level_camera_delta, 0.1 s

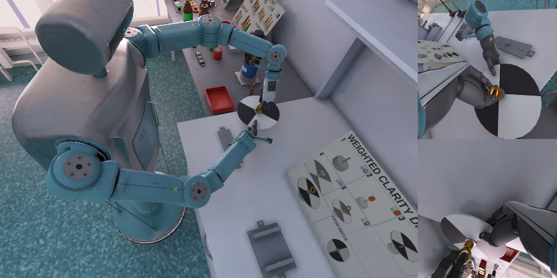R 250 774 611, 36 -1 93, 0 100 1, 0, tips 15 36 123, 21 49 124, 4 50 124. L 274 711 676, -1 97 25, -5 -25 97, 15, tips 16 -32 125, 21 -62 126, 4 -61 125. Base. Camera 825, 4 83 56, 100 -5 0

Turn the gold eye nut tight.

R501500500t505531485i497475485m501492496 L501491500500484500496t499497499i500502500m500500500 B500500500
